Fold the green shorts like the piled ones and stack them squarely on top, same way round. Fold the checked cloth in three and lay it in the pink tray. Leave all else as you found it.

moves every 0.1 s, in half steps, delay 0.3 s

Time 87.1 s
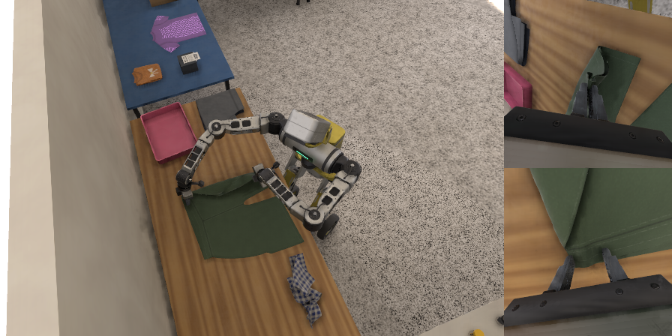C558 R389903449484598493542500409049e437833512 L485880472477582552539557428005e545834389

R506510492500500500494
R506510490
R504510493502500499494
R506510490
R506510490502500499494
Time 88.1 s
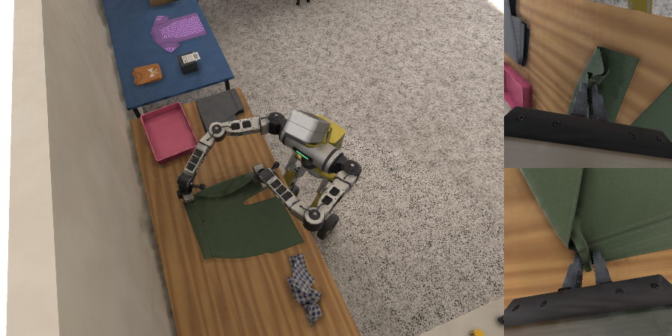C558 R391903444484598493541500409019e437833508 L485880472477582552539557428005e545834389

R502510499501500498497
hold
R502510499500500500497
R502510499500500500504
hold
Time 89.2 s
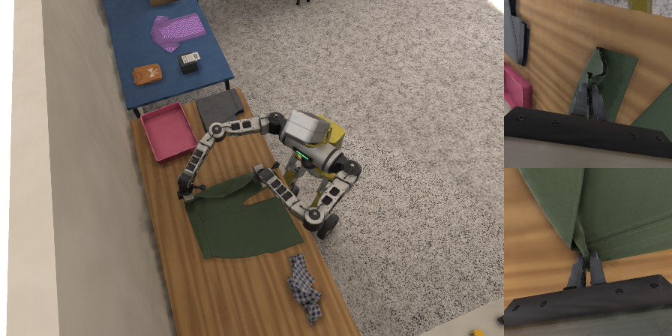C558 R391903444484598492541500409009e437833507 L485880472477582552539557428005e545834389

R510462483 L508462500498500499500
R509462481 L511462501498500499500
R509462479501500502500 L511462501498500499500
R511464478499500502500 L512460499496500499500
R513466474499500502500 L514458496
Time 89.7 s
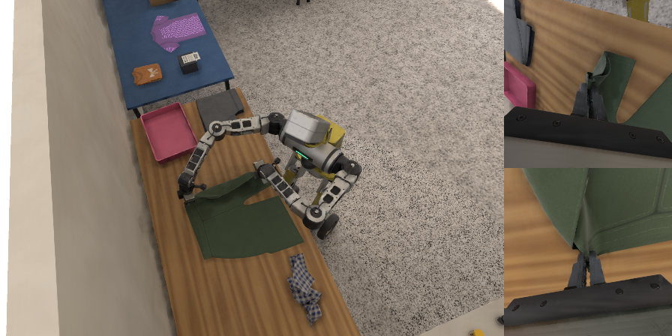C558 R393896440483598492542500409007e438830507 L487871472478583550539555426005e546828389

R516468469499500502500 L515458494498500499500
R518468460 L519456486
R519468457499500502500 L522452482499500498500
R522468452499500504500 L526450474498500499500
R523470448 L529452469498500499500e535474484
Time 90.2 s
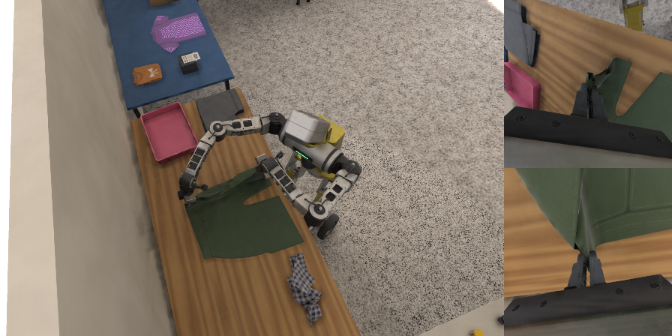C558 R396886434481598491542500409007e439826503 L490860471478585548540553425005e547822389

R525474446499500502500 L532460464498500499500
R523480448497500503500 L531468461
R521488455497500505500 L528478459
R518494460497500505500 L526490458
R517500464497500505500 L527500453
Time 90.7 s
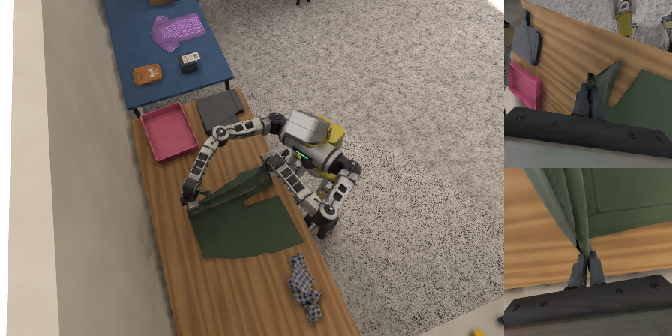C558 R402878421479597491542500409007e443823492 L497848464479586546540551424005e555816385

R514504467496500507500 L526506449502500499500
R513506472496498507500 L527510447
R513508474498498507500 L526514443502498501500
R512508474498500507500 L526516443502498501500e559522480
R512510474497500505500 L526518443
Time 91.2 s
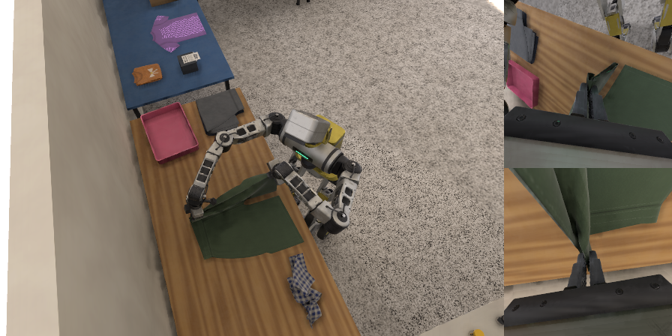C558 R407876410474596488542500409007e448823484 L505845452479586547540551424005e567819379

R510510476495500505500 L526520445502500499500
R508512477496500507500 L525520448504498501500
R511512478498500507500 L522520452
R509512479497500505500 L521522457502498501500
R507512481497500505500 L518524460502498501500
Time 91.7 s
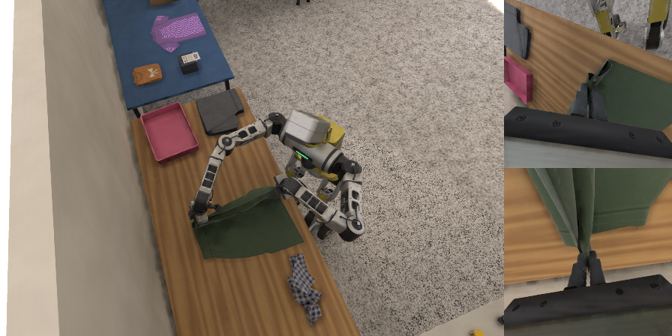C558 R411879403469594485542500409007e450824480 L511850437477585548541553426005e582826373

R509514481497500505500 L517528462502498501500
R509514481497500505500 L517530464504500501500
R508514483497500505500 L518532466504500501500
R506514484497500505500 L516532467502498501500
R505516486499500504500 L512534470502498501500
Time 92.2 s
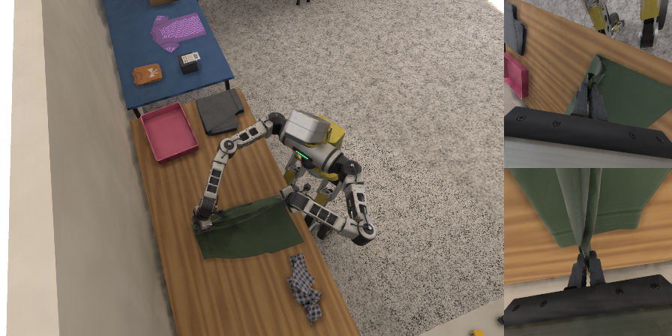C558 R413882398464592483542500409007e452826476 L517856425475583550541556428005e594833372

R505516486499500504500 L512534474502498501500e530514504
R506516486 L512534474502498501500e528510505
R505516488497500503500e508500492 L512534476502498501500e527510507
R504516491497500505500e504500493 L511532478
R504512491 L509532481502500501500
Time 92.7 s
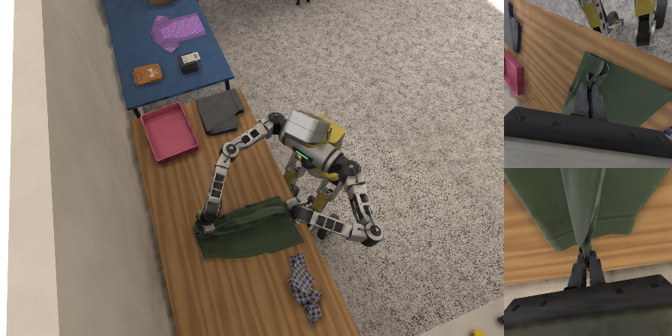C558 R415886393460590482542500409007e455828473 L521865417473580553541559431005e604839373

R504514493499500502500 L508530483
R500508494 L505516488
L503504497500498500500
R500500500
hold
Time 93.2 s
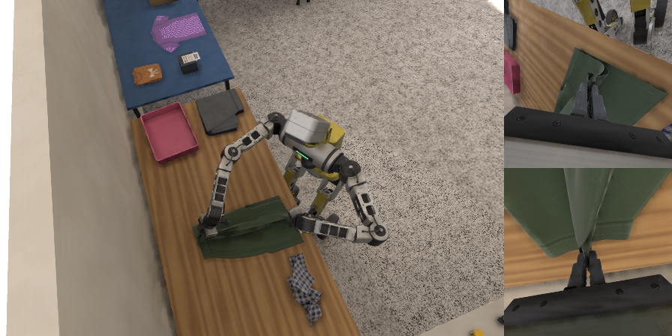C558 R417890391458589481542500409007e456830471 L523874411472579555541561432005e610842374

hold
hold
hold
R494492510501500498500 L494484514499502498500
R490482517 L487466528498502499500
R488474524501500496500 L482456540496502499500
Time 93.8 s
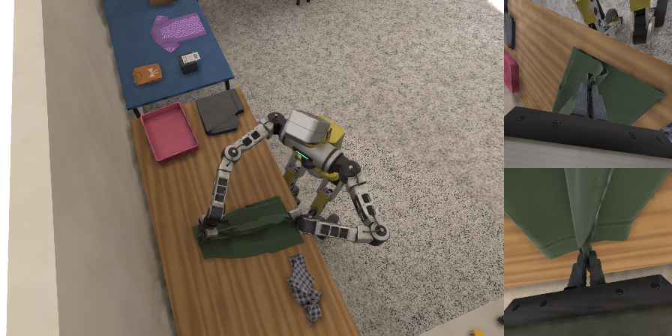C558 R417891390458588480542500409007e456830470 L523875411472579555541561433005e610842374

R488474526503500495500 L481452545495502497500
R485474529502500493500 L476450550495502497500
R485474529502500493500 L474450557495502497500
R484472531504500493500 L473450561495502497500
R484476533504500493500 L472452564495504497500e432456502
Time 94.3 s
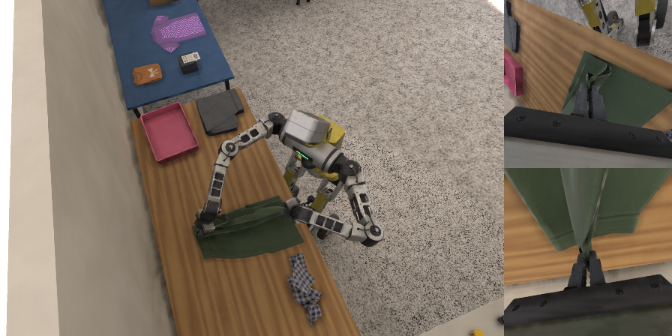C558 R414885396461590482542500409007e453827475 L519865419474581552541558430005e603839372

R484478533504500493500 L470456566495504497500
R484480533504500491500 L469460569495502497500
R484484533504500491500 L469464569495500497500
R486484531504500491500 L468466567494500500500
R487486528504500493500 L472472564494502500500
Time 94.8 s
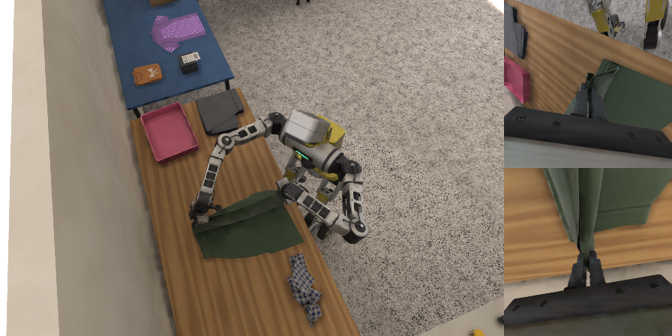C558 R410879405467593485542500409007e449823481 L512853436478585548541553426005e584829373

R488488526504500493500 L473476559496502499500
R488492524502500493500 L475482554497500497500
R491494519503500495500 L480484547498500499500e458468530
R497498511501500498500 L489492528
R499500502 L498498507500500500500
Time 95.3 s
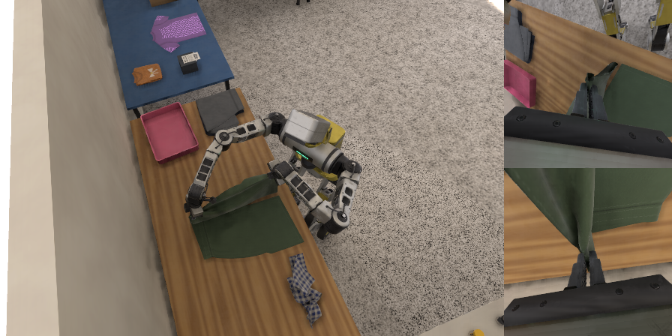C558 R406875412475596488542500409007e447821486 L504845453480588544541548423005e565818379

R502504493 L505508486
R506508486499500502500 L512516474
R507512481497500505500 L518524466498500499500
R509512481498500507500 L519528464
R509514481498500507500 L518532460498498499500
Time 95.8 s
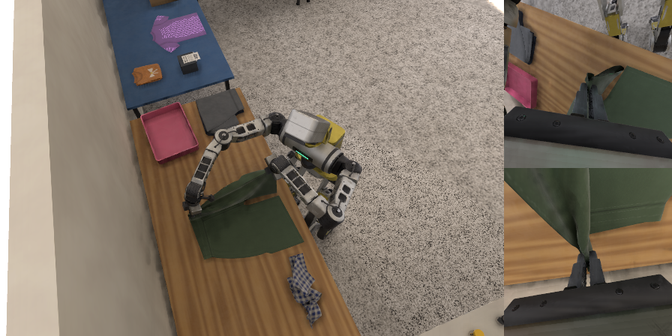C558 R406875414476597489542500409007e446822487 L502845457481588543542547422005e560814383

R509516479498500507500 L521534455498498499500
R508518477498500507500 L521538455496498499500
R510518476495500505500 L521540455496498499500
R511518478495500505500 L523542454495498497500e543522484
R509518479498500507500 L523544454497498497500e542518488
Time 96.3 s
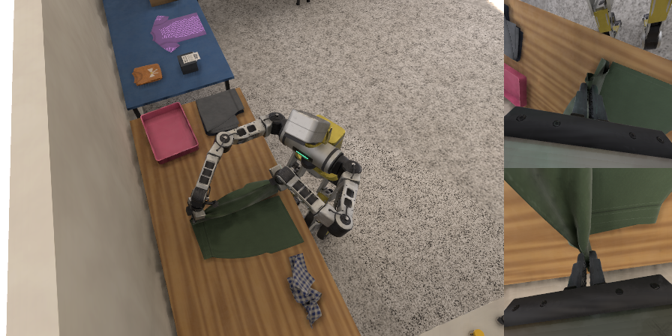C558 R408879408470595487542501409007e447823484 L508853446481589541543545422005e569821377

R509520479498500507500 L521546457497496497500
R509520479497500505500 L521546457495496497500
R508520483497500505500 L518544460
R508518483497500505500 L517544462498498499500
R506518484497500505500 L518542466498496499500
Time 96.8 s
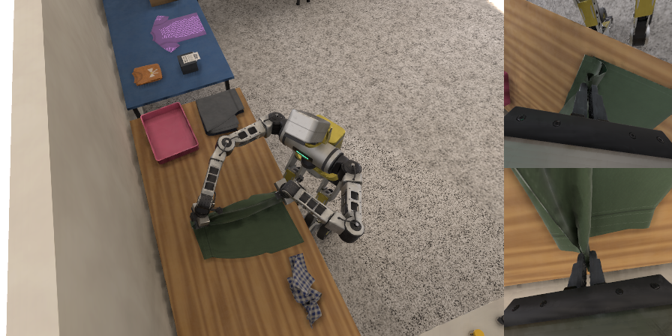C558 R411884402465592484542500409007e449825480 L513865434482591537546542421005e581827373

R505516486497500505500 L516538469496496499500
R503514489497500505500 L513534474
R504512491 L510528476498498499500
R503508495499500502500 L506518486
hold
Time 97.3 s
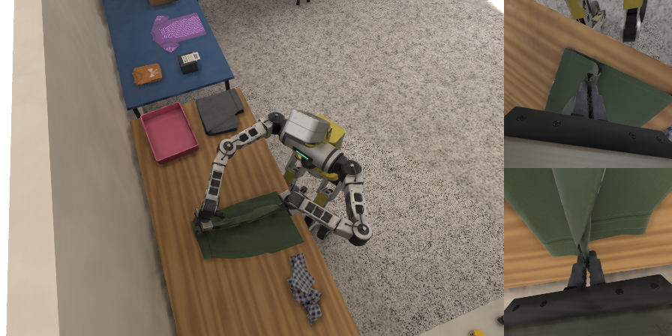C558 R412889398461590482542500409007e451828477 L518876425481592534548539421004e590834372

hold
L501498502499500498490
hold
L500500500
hold
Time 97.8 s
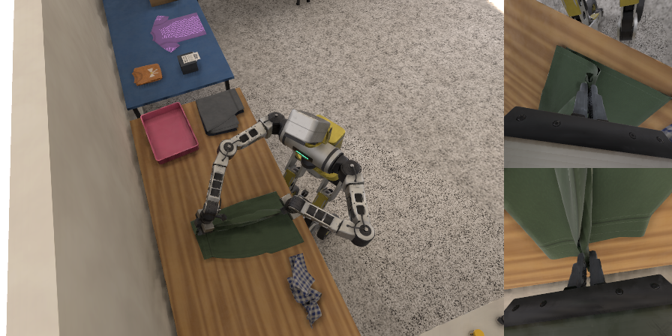C558 R413890397460590482542500409007e451828477 L519879422482593533549538421003e593836372

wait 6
R501504496 L504508493498500501500
R502506491 L508516483
R503508489499500502500 L511520478498500499500
R505508488 L512522476
R505512488 L514526475495500497500
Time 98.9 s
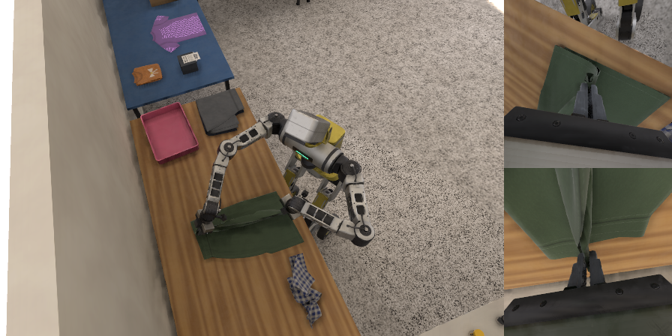C558 R413891397460590482542500409007e452829476 L519880421482593532549537421003e593836372

R505512486499500502500 L515530473
R506512486 L515532471495500497500
R506512484499500502500 L515532471
R506514484499500504500 L515532473495500497500
R506516484497498505500 L515532473493500496500
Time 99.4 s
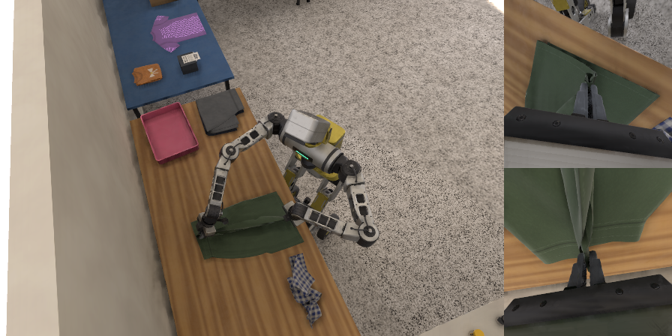C558 R414894394458589481542500409007e454831473 L523887415483594530549534420003e599838372

R506514484 L513530474493500496500e511500501
R504514484499500502500 L513528478495500495500
R506514486499500504500 L513524480495500495500
R503512489 L512522484495500495500
R502506493 L508514492
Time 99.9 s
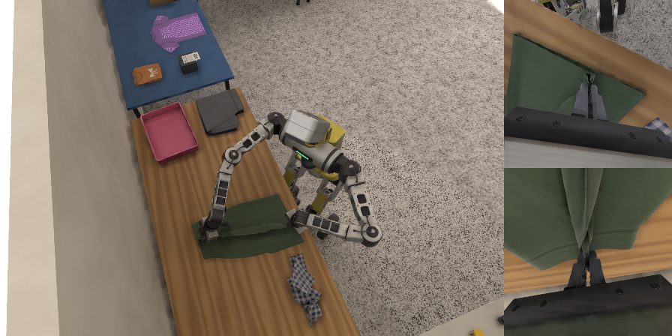C558 R416897389456588480542500409007e457834470 L526896407486596525550529418003e603841373

hold
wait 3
L500500500500500500500
hold
hold
hold
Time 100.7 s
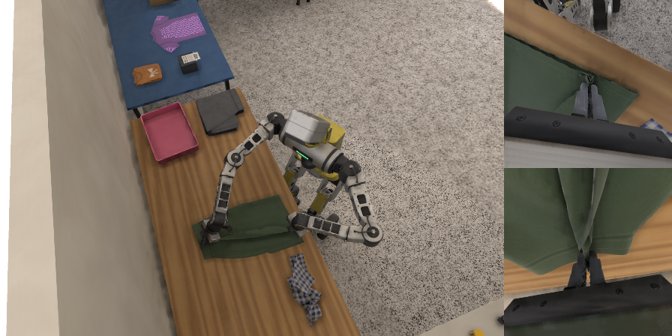C558 R418899387455587479542500409007e459836467 L528899405487596523550527418004e604842373

R498502499500500500540 L502502499499500498540
R498502499500500500540 L502502499499500498540
R498502501500500500540 L502500499499500498540
R502500499498500501522 L498498501500500500523
hold
R500500500500500500500
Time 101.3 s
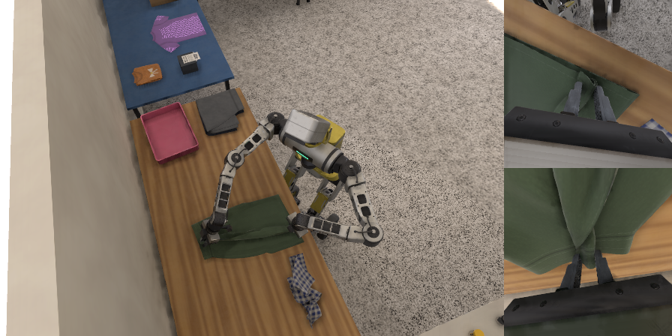C558 R417899387455587480542500409038e460836467 L528899405487596523550527418038e604842373

R500500500 L501500498
R504500493501500502500 L506500492495498497500
R506500486499500504500 L510500485490496494500
R509500481497500505500 L511500480488496493500
R509500479497500505500 L511498480490496492500
